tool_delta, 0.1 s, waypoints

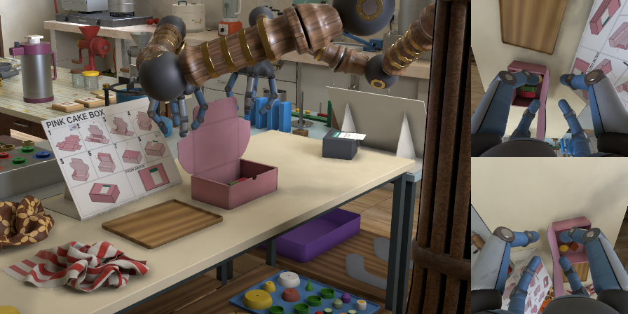R 45 496 2176, -13 99 -7, -12 -9 -99, 65, tips 0 -42 179, 42 0 179, 0 43 179, -42 0 179. L -161 496 1933, 5 99 14, -96 9 -27, 65, tips 0 42 179, 42 0 179, 0 -42 179, -42 0 179. Base. Camera 734, 0 29 96, 100 0 0

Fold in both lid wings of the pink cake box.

R484530540498499501501t500500500i500500500m500500500r500500500 L483471540501500499499t500500500i500500500m500500500r500500500 B500499500
